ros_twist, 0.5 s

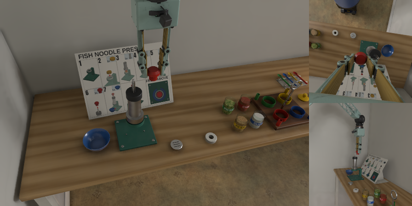R 818 362 345, 0 -1 -100, -1 100 -1, 46. Camera 214 533 802, 68 -21 -70, -26 -97 3

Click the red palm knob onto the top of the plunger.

twist: {linear: {x: -0.008, y: 0.122, z: 0.045}, angular: {x: 0.01, y: 0.01, z: 0.32}}
gripper: {position: 0.034}
